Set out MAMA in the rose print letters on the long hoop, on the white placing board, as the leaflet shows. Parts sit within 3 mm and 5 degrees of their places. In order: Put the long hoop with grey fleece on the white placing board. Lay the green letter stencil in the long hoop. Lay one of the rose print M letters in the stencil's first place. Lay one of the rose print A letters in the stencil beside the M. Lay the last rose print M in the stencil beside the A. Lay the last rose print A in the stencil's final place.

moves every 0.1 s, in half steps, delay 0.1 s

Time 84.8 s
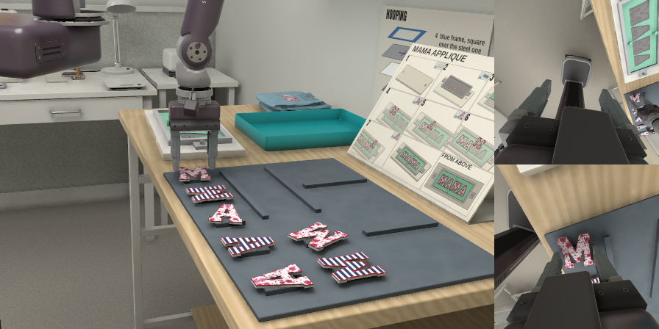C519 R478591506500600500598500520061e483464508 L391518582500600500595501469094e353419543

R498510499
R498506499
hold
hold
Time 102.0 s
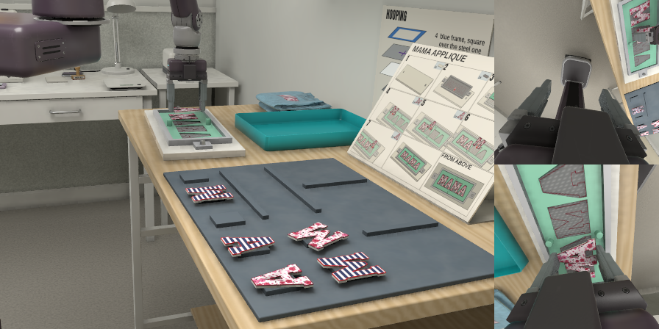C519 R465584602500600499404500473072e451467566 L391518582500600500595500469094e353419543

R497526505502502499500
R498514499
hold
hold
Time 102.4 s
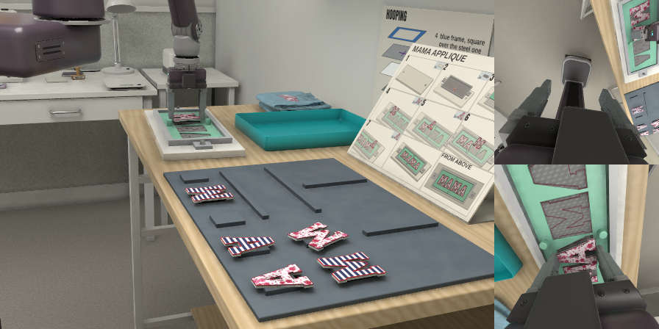C519 R464589603500600500403500474072e451473568 L391518582500600500595500469094e353419543

hold
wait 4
R499502496
R501504496
R501504496
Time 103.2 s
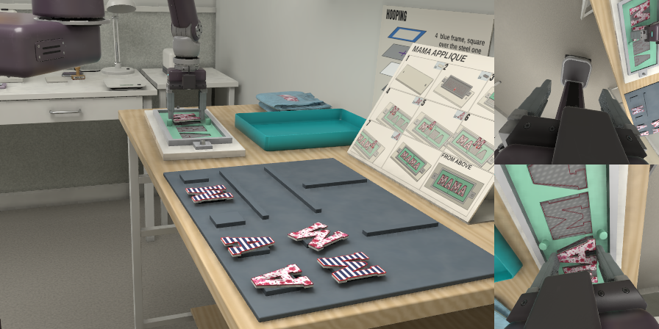C519 R464589603500600500403500474072e451473568 L391518582500600500595500469094e353419543

R499502498
R499504498
R499506498
R499506498
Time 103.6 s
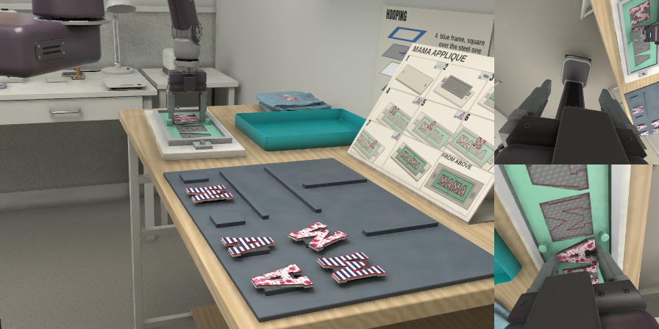C519 R465591603500600500403500474072e451474568 L391518582500600500595500469094e353419543

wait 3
R500500500
hold
hold
R498502499
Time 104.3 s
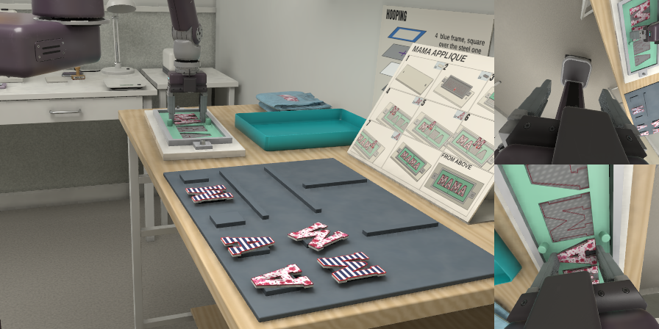C519 R465591603500600500403500474072e451475568 L391518582500600500595500469094e353419543

hold
R498502499500500500507
hold
R499500498
R499492498
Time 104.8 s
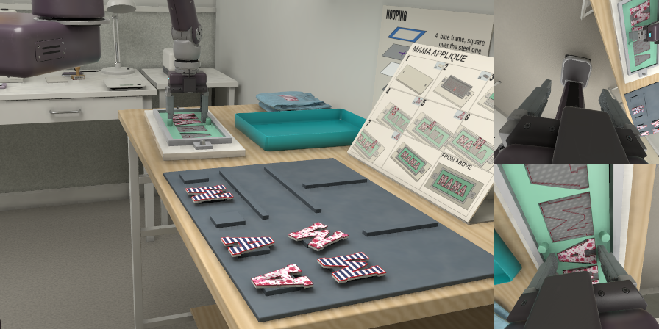C519 R465591603500600501403500474079e451475568 L391518582500600500595500469094e353419543

R499480498500500500486
R498460499
R500446494
R510442468500502500500
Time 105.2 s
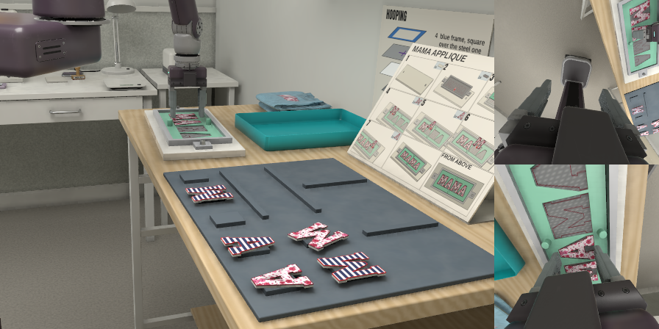C519 R465586603500600501403500474065e451472567 L391518582500600500595500469094e353419543

R523446440500506500500
R535464414498512501500
R540482400498516501500
R542494394498520501500
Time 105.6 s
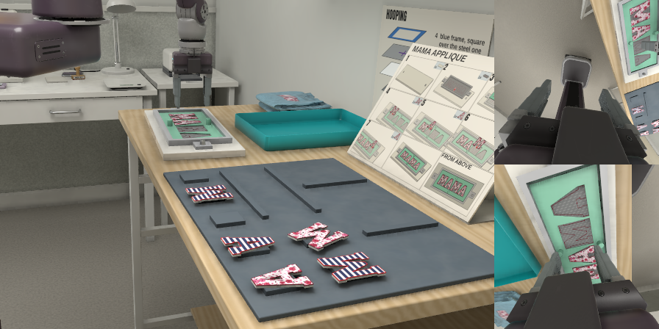C519 R470577590500600501402500480065e454460561 L391518582500600500595500469094e353419543

R544498393498522501500
R542498394498522501500
R542498394500522500500
R542498394499522498500
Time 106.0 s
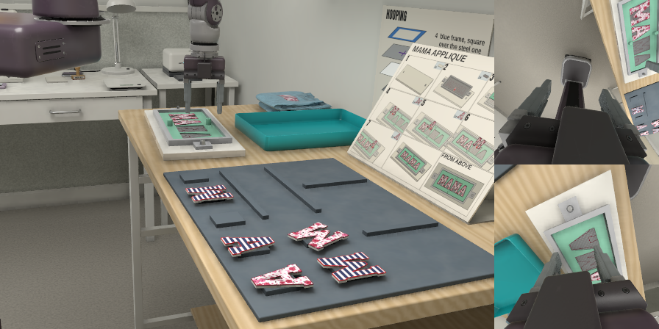C519 R479577568500600501400500495065e464454551 L391518582500600500595500469094e353419543

R542500392498522499500
R542500392498522501500
R542498394498522501500
R542498394498522501500
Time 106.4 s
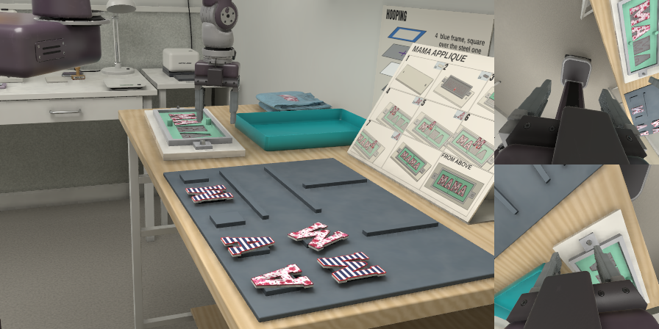C519 R488577546500600501401500511065e475452538 L391518582500600500595500469094e353419543

R542500394498522499500
R542500394499522498500
R540500394500522500500
R542498394500522500500
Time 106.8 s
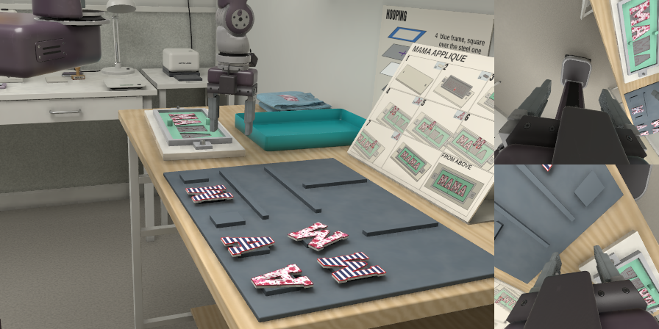C519 R497577525500600501403500526065e484451522 L391518582500600500595500469094e353419543

R542498392498522501500
R542500392498522499500
R542500394498522499500
R545498395499524498500
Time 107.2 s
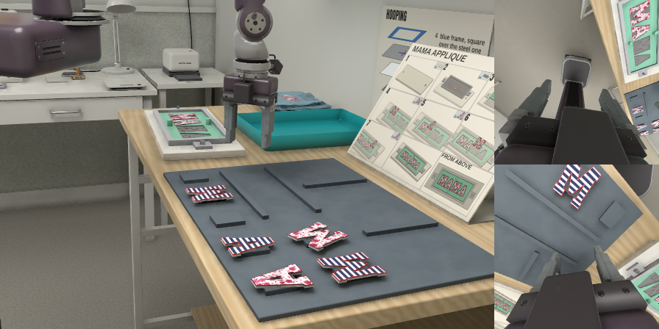C519 R506577503500600501409499541065e490452504 L391518582500600500595500469094e353419543

R544498393498522501500
R542500394498522501500
R544500393498522499500
R544500393498522499500
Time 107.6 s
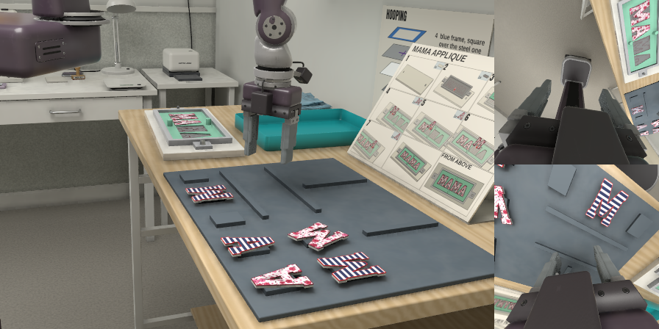C519 R515577481499600501416499555065e491454487 L391518582500600500595500469094e353419543

R542498394498522499500
R542498394498522499500
R544500393498522499500
R545504395498518501500
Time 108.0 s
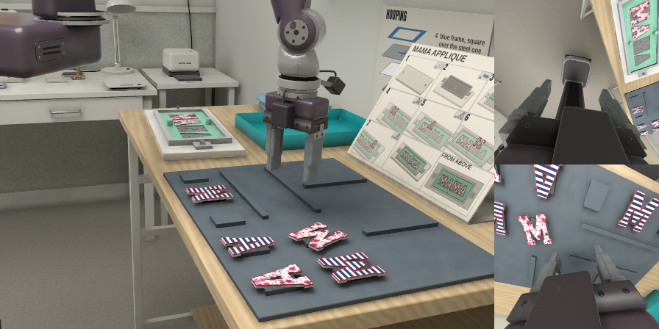C519 R523577459500600501426499567065e491458473 L391518582500600500595500469094e353419543

R542510400498514501500
R534522417498510499500
R523534440
R511534470
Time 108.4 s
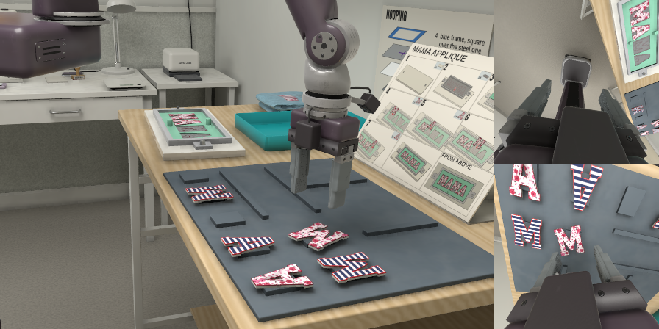C519 R531580441499600501432499574065e492468462 L391518582500600500595500469094e353419543

R504526491
R499514498
hold
hold
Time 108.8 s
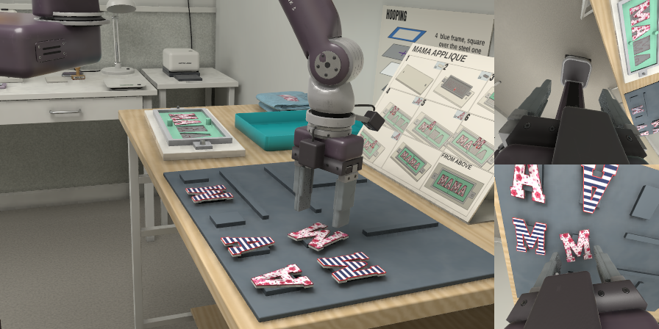C519 R532585438499600500432500574065e493474460 L391518582500600500595500469094e353419543

hold
hold
hold
R499498502
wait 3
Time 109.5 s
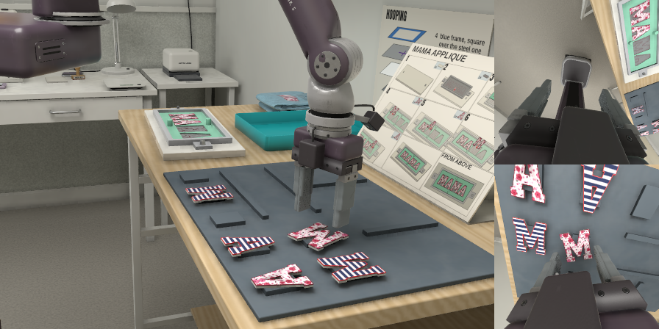C519 R532585438500600500432500574065e493474460 L391518582500600500595501469094e353419543

R499504502500500500497
R498510501500500500496
R496520501
R496526501
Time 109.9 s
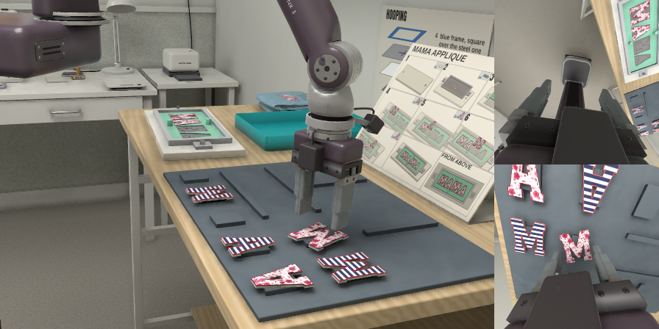C519 R532587438500600500432500574061e493475460 L391518582500600500595501469094e353419543

R496526501
R498520501
R498514501
R498510501
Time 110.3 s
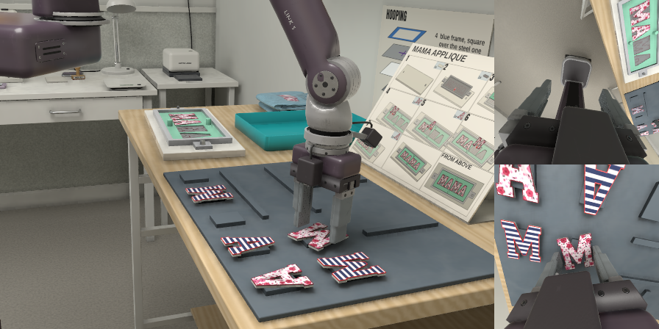C519 R532592438499600500432500574061e494480459 L391518582500600500595501469094e353419543

hold
hold
hold
R498498501499502498497
R498498501499502498496
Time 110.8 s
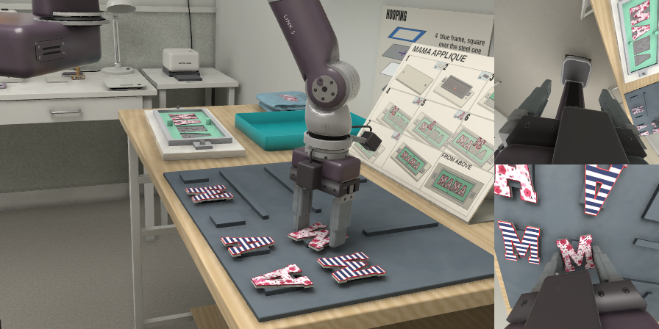C519 R532593438500600500432500574061e494481459 L391518582500600500595501469094e353419543

R498498501500500500500
R499498502500500500497
R499498502500500500500
hold
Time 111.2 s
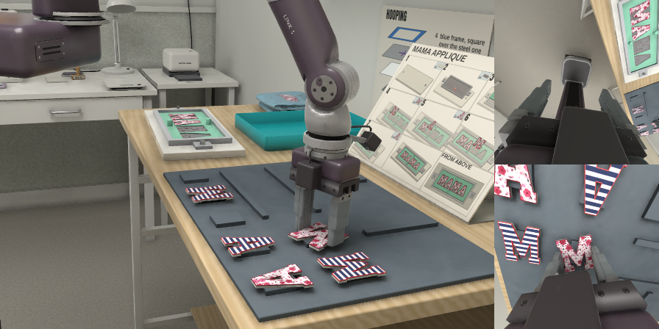C519 R532593438500600500433500574055e494481459 L391518582500600500595501469094e353419543

hold
hold
R498490501
R498478501
R496458501500498500500
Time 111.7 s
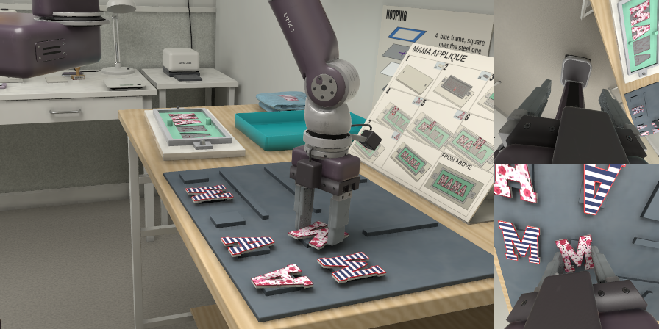C519 R532592438500600500433500574055e494481459 L391518582500600500595501469094e353419543

R496442507500496500500
R483440536500488500500
R470448566500478500500
R462464589500464500500
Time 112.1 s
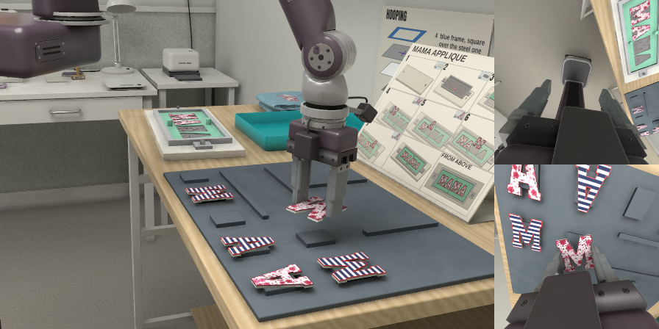C519 R530582443501600499428501570055e492471461 L391518582500600501595501469094e353419543

R456482601501454502500
R453494604501446502500
R453498604502444501500
R451498604502442501500
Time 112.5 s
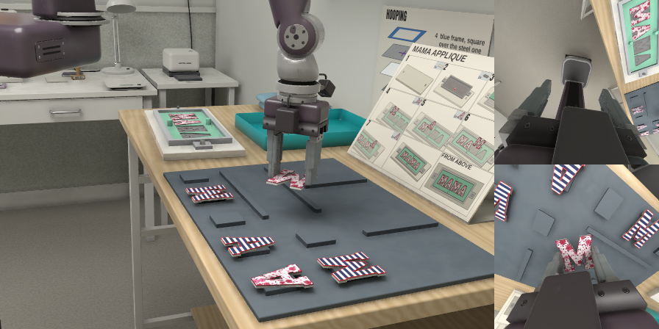C519 R522578463501600499409501542055e492460473 L391518582499600500595501469094e353419543

R451498604502442501500e507478564 Le502500499
R451498604501442502500
R453500604501442502500
R453500604502442501500
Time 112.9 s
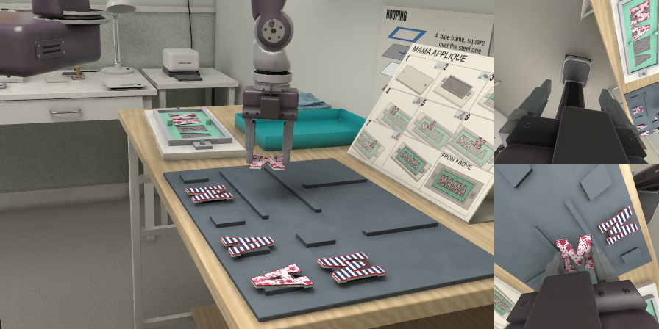C519 R512578485500600499400500503055e492455486 L391518582500600500595501469094e353419543

R453498604502442501500
R453498604502442499500
R453498602502442499500
R453498602500442500500
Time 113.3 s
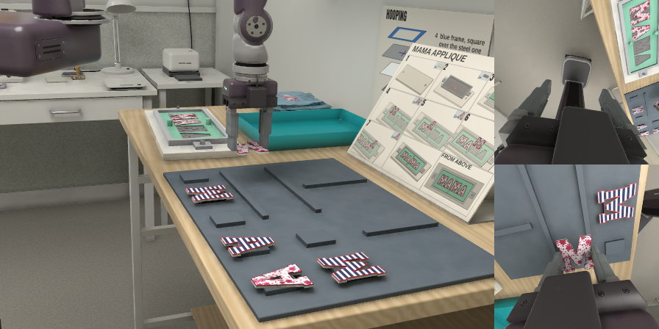C519 R504578506501600500407501462055e491453503 L391518582499600500595501469094e353419543

R453500604501442502500
R453500604501442502500
R451500602500442500500
R453498602502442499500
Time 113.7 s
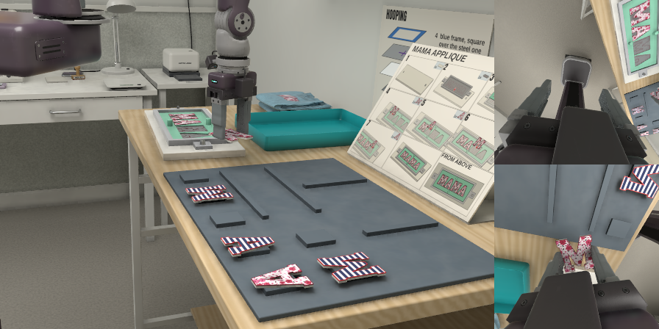C519 R495578528500600500430500428055e485452521 L391518582499600500595501469094e353419543

R453498602502442499500
R453500602502442499500
R453500604500442500500
R453498604501442502500
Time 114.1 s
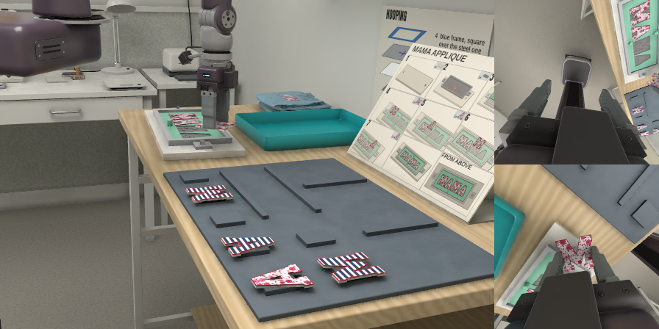C519 R486578549501600500465500406055e476453538 L391518582499600500595501469094e353419543

R453498604502442501500
R451500604502444501500
R453502604502446501500
R456510599502454501500
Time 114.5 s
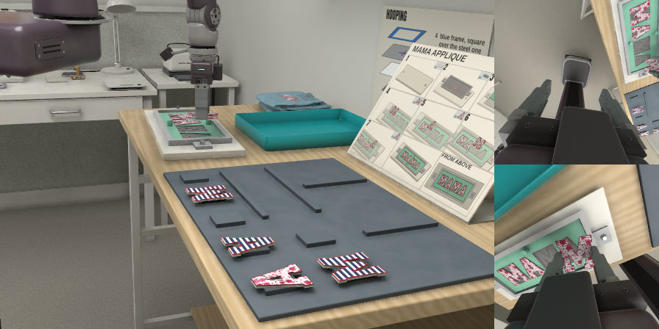C519 R477578570500600499505499400055e464455551 L391518582500600500595501469094e353419543

R460518589502466501500
R469532564502480499500
R483540536502490499500
R491536515
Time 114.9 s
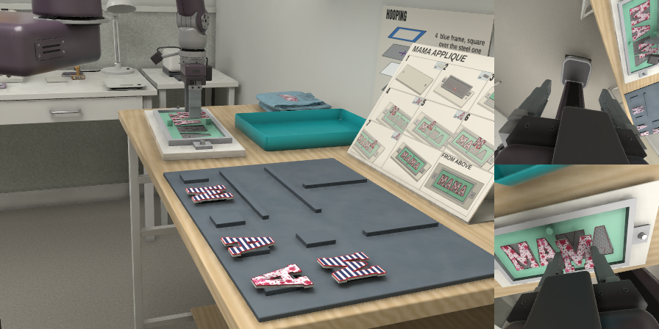C519 R470584586500600499526499403055e457462560 L391518582500600500595500469094e353419543

R497526505
R498514501
hold
hold
